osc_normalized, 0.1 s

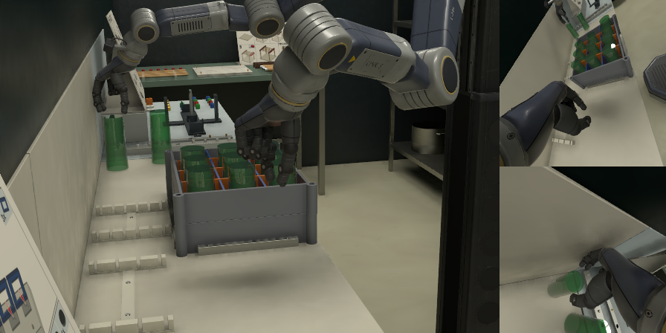R 727 -346 163, 0 0 -100, 76 -65 0, 61, tips 15 9 124, 24 84 126, 6 86 125, -10 40 66, -21 39 60. L 464 456 192, 0 0 -100, -42 91 0, 5, tips 15 -32 124, 16 -61 125, 6 -43 74, -10 -40 66, -21 -39 60. Base. Camera 652 1382 475, -15 -95 -27, -99 17 -3

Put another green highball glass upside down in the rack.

[-0.002, -0.001, -0.007, 0.000, 0.000, 0.000, -0.29, 0.000, 0.000, 0.000, 0.000, 0.000, 0.000, 0.000, 0.000, 0.000, 0.000, 0.000, 0.000, 0.000, 0.000, 0.000, 0.000, 0.000, 0.000, 0.000, 0.000, 0.000, 0.89, 0.000, 0.000, 0.000, 0.000, 0.000, 0.000, 0.000, 0.000, 0.000, 0.000, 0.000, 0.000, 0.000, 0.000, 0.000, 0.000, 0.000, 0.000]
